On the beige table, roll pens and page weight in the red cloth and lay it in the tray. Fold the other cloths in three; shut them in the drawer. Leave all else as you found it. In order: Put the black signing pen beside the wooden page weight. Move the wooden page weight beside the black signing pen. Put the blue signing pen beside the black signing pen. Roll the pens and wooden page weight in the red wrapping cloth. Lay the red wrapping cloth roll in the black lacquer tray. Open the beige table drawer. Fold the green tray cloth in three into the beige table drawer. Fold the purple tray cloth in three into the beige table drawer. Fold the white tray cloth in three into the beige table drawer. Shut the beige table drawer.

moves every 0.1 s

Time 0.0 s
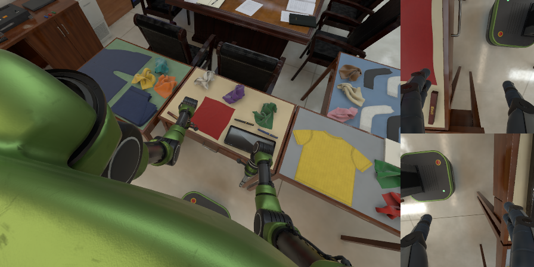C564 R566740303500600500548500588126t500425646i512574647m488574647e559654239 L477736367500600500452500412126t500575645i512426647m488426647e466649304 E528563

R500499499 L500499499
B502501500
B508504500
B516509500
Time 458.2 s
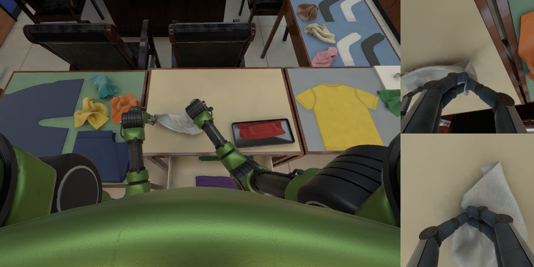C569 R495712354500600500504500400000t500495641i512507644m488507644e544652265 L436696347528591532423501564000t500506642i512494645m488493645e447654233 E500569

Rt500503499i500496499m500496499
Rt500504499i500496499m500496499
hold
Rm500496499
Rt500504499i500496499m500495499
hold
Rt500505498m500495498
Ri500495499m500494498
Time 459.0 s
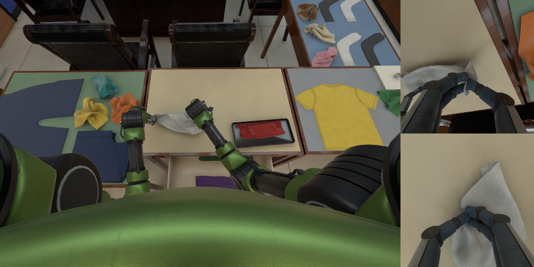C569 R495712354500600500504500400000t500496642i512504645m488505645e544652265 L436696347528591532423501564000t500506642i512494645m488493645e447654233 E500569

hold
Rt500506498i500495498
Ri500495498m500495498
hold
Ri500494498m500494498
Rt500506497
hold
Rt500507497i500494497
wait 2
R501496499t500502499i500498499m500498499
R501493499t500494501i500505500m500505500
R502489498t500489502i500510501m500510501
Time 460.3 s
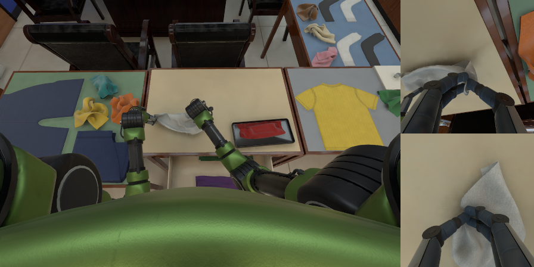C569 R495711354500600500504500400000t500495643i512505645m488505645e544652265 L436696347528591532423501564000t500506642i512494645m488493645e447654233 E500569

R504487497t500492503i500508502m500507502
R507486496t500487502i500513501m500513501
R510484494t500483501i500517501m500517501
R513484492
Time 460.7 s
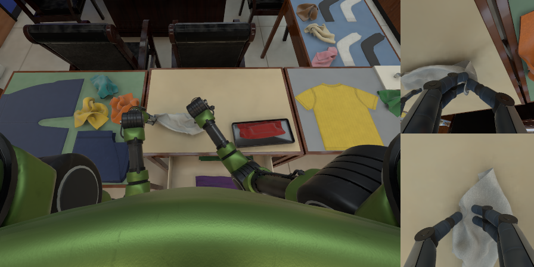C569 R497707353500600500504500400022t500480646i512519646m488519647e545653263 L436696347528591532423501564000t500506642i512494645m488493645e447654233 E500569

R515485491500499500500m500509500
R518489489500497500500
R520492488500494500500
R522495486500491500500
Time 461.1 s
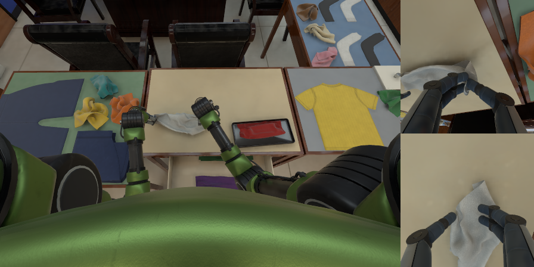C569 R502703350500600500507500400039t500471646i512528647m488528647e548654259 L436696347528591532423501564000t500506642i512494645m488493645e447654233 E500569

R524497486500490500500
R524499485500490500500
R524499485500490500500
R524500485500490500500
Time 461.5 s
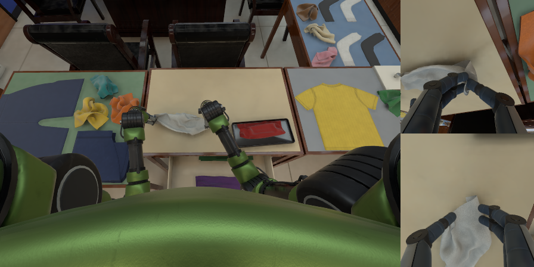C569 R510702346500600500518500402040t500471646i512528647m488528647e553655252 L436696347528591532423501564000t500506642i512494645m488493645e447654233 E500569

R522500486500491500500
R516500490500493500500
hold
hold
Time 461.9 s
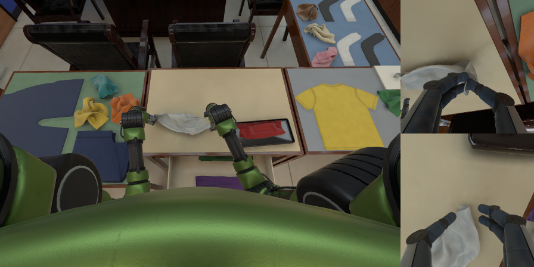C569 R516702343500600500526500404040t500471646i512528647m488528647e555655247 L436696347528591532423501564000t500506642i512494645m488493645e447654233 E500569

hold
hold
R498505498
R496511497
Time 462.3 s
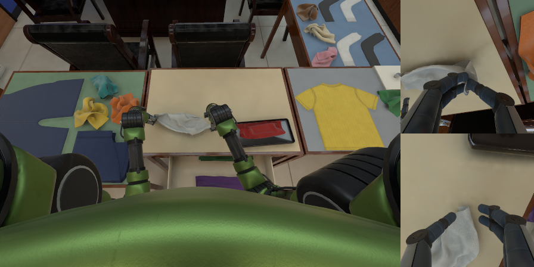C569 R516703342500600500527500404040t500471646i512528647m488528647e555655247 L436696347528591532423501564000t500506642i512494645m488493645e447654233 E500569

R494515496
R494516496
R495515497
R496514497
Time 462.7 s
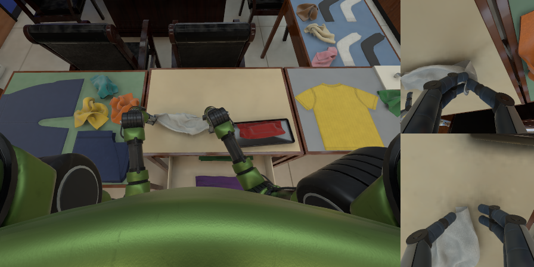C569 R514708341500600500527500404040t500471646i512528647m488528647e556655247 L436696347528591532423501564000t500506642i512494645m488493645e447654233 E500569

R497512498
R498511498
R499507499
hold
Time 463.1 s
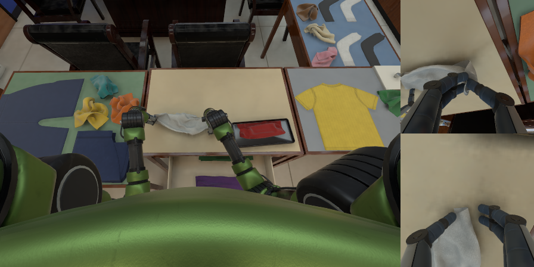C569 R513711341500600500527500404039t500472645i512528647m488528647e556655247 L436696347528591532423501564000t500506642i512494645m488493645e447654233 E500569

hold
Rt500501500i500499500m500499500
Rt500504499i500496499m500496499
Rt500508498i500493498m500493498
Rt500512497i500490498m500491498
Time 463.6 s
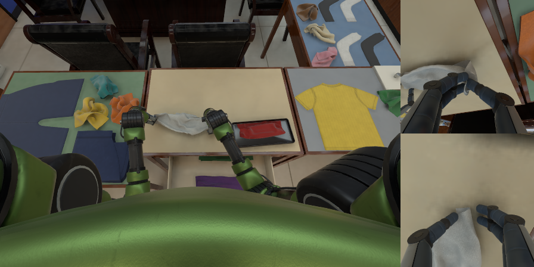C569 R513712341500600500527500404029t500477644i512523646m488523645e556655247 L436696347528591532423501564000t500506642i512494645m488493645e447654233 E500569

Rt500511497i500491498m500492498
Rt500496502i500503501m500502501
Rt500494503i500503502m500504502
Ri500504502m500503502
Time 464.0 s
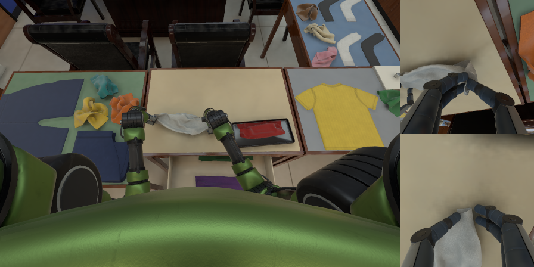C569 R513712341500600500527500404026t500479645i512522646m488522646e556655247 L436696347528591532423501564000t500506642i512494645m488493645e447654233 E500569

Rt500496502 L500500499
Rt500500501i500499500
Rt500505499i500495499m500496499
Rt500501500i500499500m500499500
Rt500504499i500496499m500496499
Rt500500501i500498500m500498500
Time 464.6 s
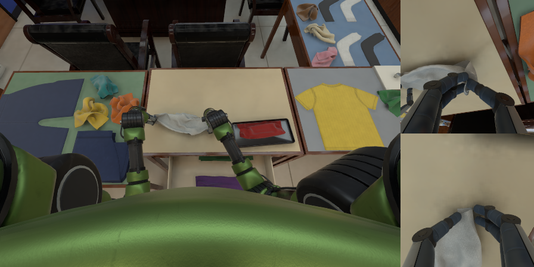C569 R513712341500600500527500404020t500482644i512519646m488519646e556655247 L436696347528591532423501564000t500506642i512494645m488493645e447654233 E500569

Rt500502499i500497499
Rt500499501i500500501
Rt500503499i500498499m500498499
Rt500507498i500494498m500494498
Rt500511496i500491497m500491497
